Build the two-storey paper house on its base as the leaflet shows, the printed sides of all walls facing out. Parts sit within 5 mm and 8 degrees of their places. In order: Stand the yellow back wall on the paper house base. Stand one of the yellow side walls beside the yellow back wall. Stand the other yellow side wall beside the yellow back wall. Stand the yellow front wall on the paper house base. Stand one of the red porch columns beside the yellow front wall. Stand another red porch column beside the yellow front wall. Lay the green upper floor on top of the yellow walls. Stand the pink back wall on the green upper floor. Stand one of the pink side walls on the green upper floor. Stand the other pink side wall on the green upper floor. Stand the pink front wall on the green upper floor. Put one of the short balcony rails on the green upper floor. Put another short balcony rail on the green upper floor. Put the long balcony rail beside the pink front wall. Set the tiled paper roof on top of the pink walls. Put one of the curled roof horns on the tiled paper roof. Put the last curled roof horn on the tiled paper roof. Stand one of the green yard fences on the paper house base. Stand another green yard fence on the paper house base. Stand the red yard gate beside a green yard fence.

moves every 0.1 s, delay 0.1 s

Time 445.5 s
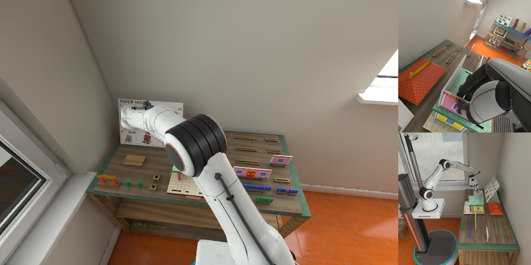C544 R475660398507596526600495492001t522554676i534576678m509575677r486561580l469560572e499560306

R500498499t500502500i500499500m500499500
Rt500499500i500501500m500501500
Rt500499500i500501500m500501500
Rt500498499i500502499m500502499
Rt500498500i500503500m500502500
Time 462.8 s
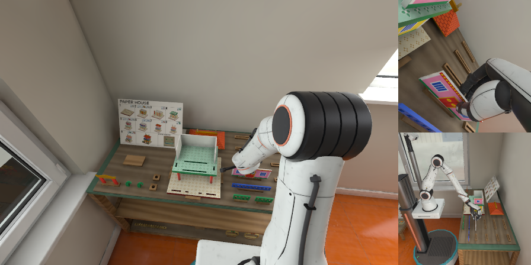C544 R572690378542590495512500599004t521555677i533580678m509579678r486557594l470556584e544540297

Rt501508497i500498499m500496498r500500499
Rt501516495i499496498m499493497r500500496l500500497
Rt502522493i498493497m499490496l501500496
Ri498491496r500500496l501501496
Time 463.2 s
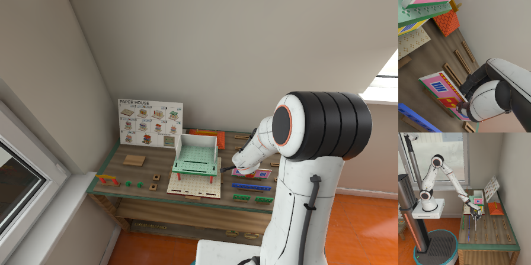C544 R572690378542590495512500599002t521555677i534579678m509578678r486557592l470556583e544540297

Rr500500496l501501496
Rr500501496
Rr500501496l500501497
R500496499i498491497r500501496l500501497
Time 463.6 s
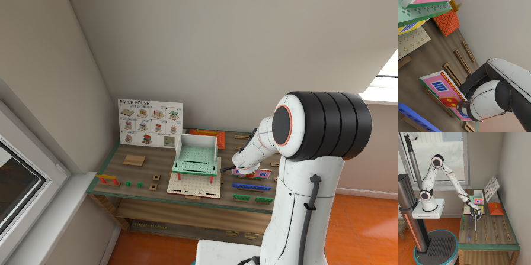C544 R572690378542590495512500599001t521557677i534579678m509578678r486557587l470557578e544540297

R500489499
R499479498r500501496l500501497
R496466497501499500500
R489455494502496500500
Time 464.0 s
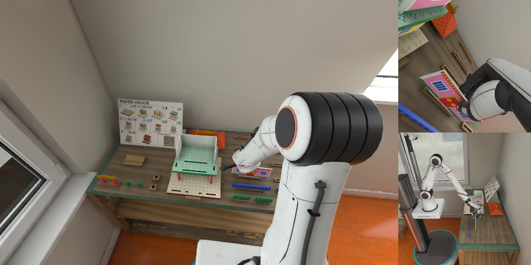C544 R571686377542590495512500599001t521557677i534579678m509578678r486558582l469558574e543538292

R481448491503494499500m499490495r499502498l500501499
R473447490503494499500
R466451489502494500500
R460458491500495500500
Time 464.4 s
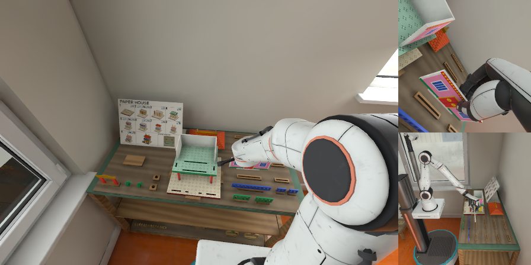C544 R563664375544590503504494600001t521557677i534579678m509578678r486560580l469560573e541530269

R452466494499497500500
R445477496497500500500
R440487499495503501500
R437495501494505502500
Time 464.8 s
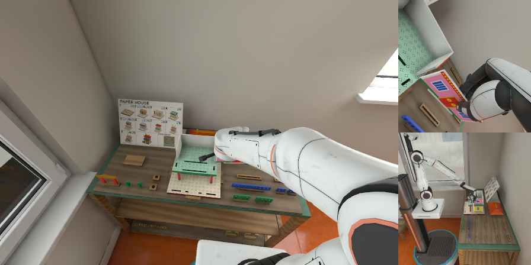C544 R543648373544590506499493600001t521557677i534579678m509578678r486560580l469560572e542529256

R438501504495507502500
R437505507496507502500
R440509509497506502500
R447512511
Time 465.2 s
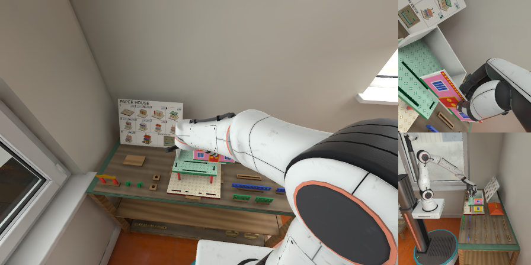C544 R515648374543590497509500600001t521557677i534579678m509578678r486560580l469560572e534531268

R459512511500500501500
R475508508501499500500
R490503503
hold
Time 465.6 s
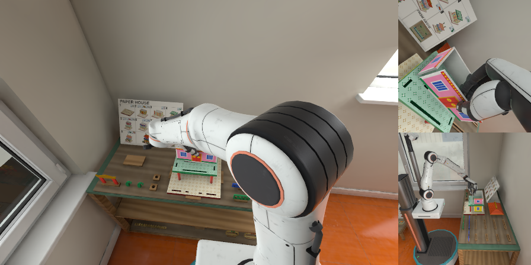C544 R497653378543590495511500599001t521557677i534579678m509578678r486560580l469560572e523535279

hold
hold
hold
hold
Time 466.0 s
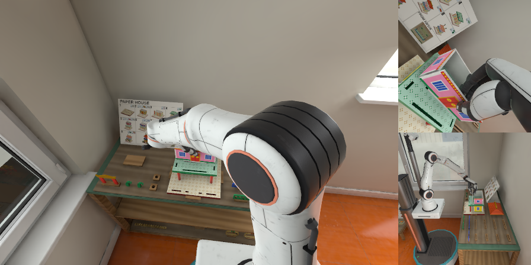C544 R496653379542591495511500599001t521557677i534579678m509578678r486560580l469560572e523535280

R502499500t502518494r500501499
hold
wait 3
R501501501
R501503502501499500500
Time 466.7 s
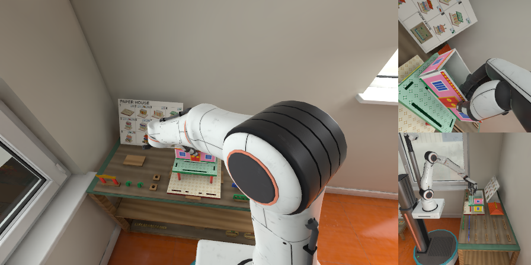C544 R496653379542591495511500599001t521557677i534579678m509578678r486561579l469560572e523535280

R501504503
R501504503501499499500
R501504503
R500504502
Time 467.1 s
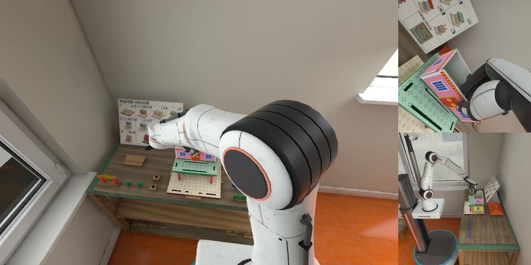C544 R496655381543590497509499600001t521557677i534579678m509578678r486561579l469560572e522536281

R501503501
R501504500
R501505499
R501505498
